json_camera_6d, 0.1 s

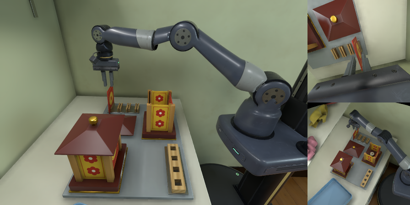R -220 -92 761, -3 87 50, -100 -3 -2, 20. Base. Camera 477, 4 -86 -50
{"arm": {"position": [-0.220, -0.092, 0.761], "rotation": [0.001, 0.500, -0.866, -0.999, -0.029, -0.018], "gripper": 0.020}, "base": [0.000, 0.000, 0.000]}

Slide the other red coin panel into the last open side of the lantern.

{"arm": {"position": [-0.221, -0.078, 0.770], "rotation": [0.001, 0.501, -0.866, -0.999, -0.030, -0.019], "gripper": 0.020}, "base": [0.000, 0.000, 0.000]}
